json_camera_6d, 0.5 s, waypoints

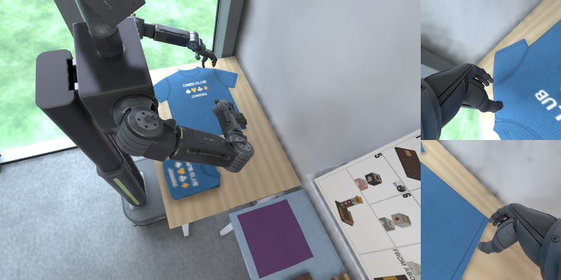R 124 -80 1126, -9 47 88, 95 -23 22, 49, tips 13 9 105, 18 71 105, 4 71 105, -10 72 102, -23 73 92. L -11 -440 1309, -9 47 88, -95 23 -22, 46, tips 13 -12 105, 18 -69 105, 3 -71 105, -10 -72 102, -22 -70 93. Base. Camera 1803, 9 -47 -88
{"right": {"position": [0.124, -0.080, 1.126], "rotation": [-0.307, -0.852, 0.425, 0.947, -0.232, 0.221], "gripper": 0.049, "thumb": [0.013, 0.009, 0.105], "index": [0.018, 0.071, 0.105], "middle": [0.004, 0.071, 0.105], "ring": [-0.010, 0.072, 0.102], "little": [-0.023, 0.073, 0.092]}, "left": {"position": [-0.011, -0.440, 1.309], "rotation": [0.307, 0.850, -0.428, -0.948, 0.230, -0.221], "gripper": 0.046, "thumb": [0.013, -0.012, 0.105], "index": [0.018, -0.069, 0.105], "middle": [0.003, -0.071, 0.105], "ring": [-0.010, -0.072, 0.102], "little": [-0.022, -0.070, 0.093]}, "base": [0.000, 0.000, 0.000]}

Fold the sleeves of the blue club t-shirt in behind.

{"right": {"position": [0.114, -0.071, 1.155], "rotation": [-0.308, -0.852, 0.422, 0.947, -0.234, 0.218], "gripper": 0.050, "thumb": [0.013, 0.008, 0.105], "index": [0.018, 0.071, 0.105], "middle": [0.003, 0.072, 0.105], "ring": [-0.010, 0.072, 0.102], "little": [-0.023, 0.073, 0.092]}, "left": {"position": [-0.018, -0.438, 1.338], "rotation": [0.309, 0.852, -0.423, -0.947, 0.233, -0.221], "gripper": 0.050, "thumb": [0.012, -0.007, 0.104], "index": [0.018, -0.070, 0.105], "middle": [0.003, -0.071, 0.106], "ring": [-0.010, -0.072, 0.102], "little": [-0.023, -0.073, 0.092]}, "base": [0.000, 0.000, 0.000]}
